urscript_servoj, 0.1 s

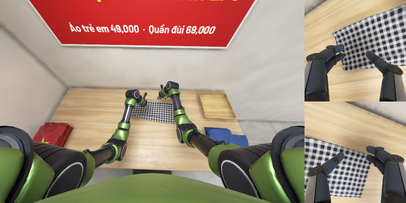R joints -8 23 74 28 -86 74, 667 -115 918, 37 -14 -92, 26 -93 25, 49, tips 0 -34 146, 12 33 147, -12 33 147. L joints -11 10 95 29 -95 71, 577 91 934, 40 8 -91, -43 -86 -26, 49, tips 0 34 146, 12 -33 147, -12 -33 147. Torso joints 727. Base. Head 0 57. Camera 104 0 1719, 54 0 -84, 0 -100 0
servoj([-0.1370, 0.4000, 1.2934, 0.4920, -1.4950, 1.2989]) # right
rq_move(155) # right
set_thumb([0.000, -0.034, 0.146]) # right
set_index([0.012, 0.033, 0.147]) # right
set_middle([-0.012, 0.033, 0.147]) # right
servoj([-0.1975, 0.1744, 1.6548, 0.5009, -1.6642, 1.2388]) # left
rq_move(155) # left
set_thumb([0.000, 0.034, 0.146]) # left
set_index([0.012, -0.033, 0.147]) # left
set_middle([-0.012, -0.033, 0.147]) # left
set_torso([0.727])
set_base([0.000, 0.000, 0.0000])
set_head([-0.0002, 1.0009])

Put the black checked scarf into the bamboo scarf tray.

servoj([-0.1721, 0.4720, 1.2083, 0.5541, -1.4687, 1.5186]) # right
rq_move(154) # right
servoj([-0.2489, 0.1928, 1.6421, 0.5663, -1.6556, 1.4879]) # left
rq_move(154) # left
